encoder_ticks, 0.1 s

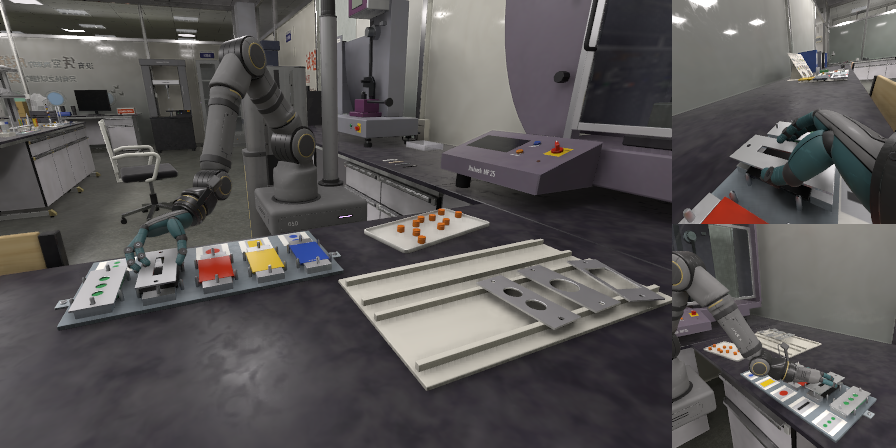R joints 62 29 14 125 -8 -40 57, 445 -345 849, 82 -1 -58, 8 -99 13, 45, tips 13 11 105, 18 61 105, 3 75 106. Torso joints 460. Base. Camera 1055 -261 1112, -87 34 -35, 37 93 -1
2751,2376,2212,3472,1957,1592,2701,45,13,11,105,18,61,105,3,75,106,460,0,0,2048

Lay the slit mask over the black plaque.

2744,2388,2208,3473,1969,1574,2692,29,13,21,104,18,61,105,3,64,105,460,0,0,2048
